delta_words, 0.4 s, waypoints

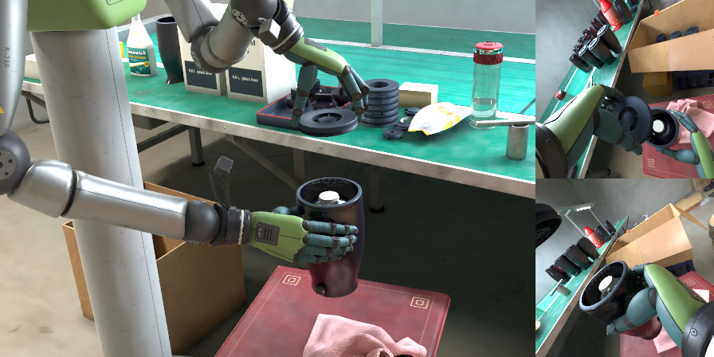R 60 551 988, 73 28 63, 66 -1 -75, 96, tips 15 -13 123, 20 110 122, 3 110 124, -13 107 122, -28 100 104. L 76 370 1018, 3 100 0, -100 3 -3, 91, tips 15 10 124, 21 -97 125, 4 -97 125, -12 -92 122, -28 -93 108. Camera 1244, -3 42 91, 100 7 0

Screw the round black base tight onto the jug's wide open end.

R up 1 tipaway 0 close 3t499530502i500474507m501487501r501489503 L left 3 down 55 near 17 ccw 19 tipleft 2 close 14t500479504i500512502m500509500r500501500l500500500
